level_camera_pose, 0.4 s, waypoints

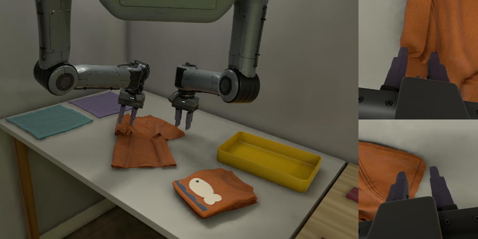R 49 561 1228, -4 100 2, 89 4 -46, 35. L -177 547 1202, -22 97 -3, 97 22 13, 33. Base. Camera 612, 2 40 92, 100 -6 0
R512640557496600502589504454035 L456637551478597497597522513033 B500500500

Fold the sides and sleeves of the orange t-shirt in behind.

R512649557494600503589507454035 L455646549458591494590542512030
